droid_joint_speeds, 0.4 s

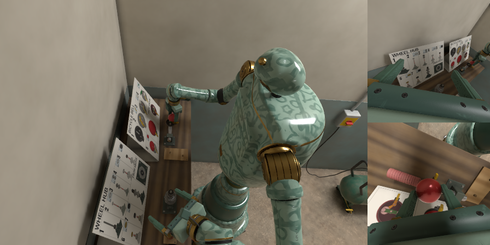R joints 9 26 -6 103 78 -135 28, 378 -331 113, 0 1 -100, -55 83 1, 56. L joints -17 56 39 131 -105 73 -40, 385 333 433, 68 -58 -44, -65 -76 1, 110. Torso joints 509. Base. Camera 383 608 1177, -5 -64 -76, -100 -1 8

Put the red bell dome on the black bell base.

[0.25, -0.05, -0.31, -0.14, 0.01, 0.01, -0.83, 0.56, 0.00, 0.00, 0.00, 0.00, 0.00, 0.00, 0.00, 0.00, 0.000, 0.000, 0.000, 0.000]
